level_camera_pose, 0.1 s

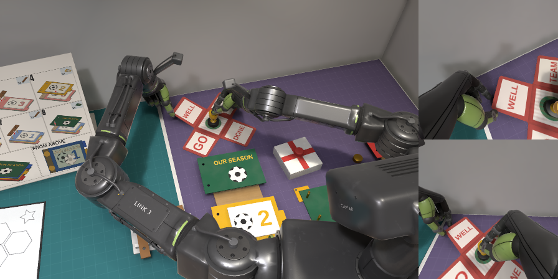R 21 825 735, -58 82 2, 2 -1 100, 0, tips 18 41 124, 17 50 125, 7 45 63, -10 43 56, -22 41 51. L -110 859 763, 37 90 -24, 21 -33 -92, 12, tips 15 -28 124, 15 -66 125, 7 -43 75, -10 -40 66, -21 -39 59. Base. Camera 885, 0 80 61, 100 0 0
R505706434442582502502499600000t500500500i500500500m500500500r500500500l500500500 L472715441537590476521467408012t500500500i500500500m500500500r500500500l500500500 B500500500

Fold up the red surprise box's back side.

R505709434443582502503499600000t498509497i501491497 L473714440537590476521467408011r500500499
